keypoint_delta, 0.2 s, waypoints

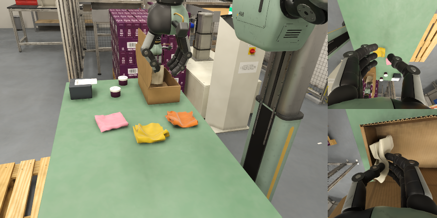R -41 460 1377, -5 98 17, 25 17 -95, 0, tips 0 -3 141, 23 15 147, 0 14 150, -23 15 147. L 11 188 567, -2 99 13, -97 1 -24, 23, tips 0 21 145, 23 -19 147, 0 -19 146, -23 -19 146. Base. Camera 587, 2 48 88, 100 -4 0

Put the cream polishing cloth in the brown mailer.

R507510476496497508496499509t500517489i500500500m500474489r500500500 L500500499504501502495501500t500500500i500500500m500500500r500500500 B500500500
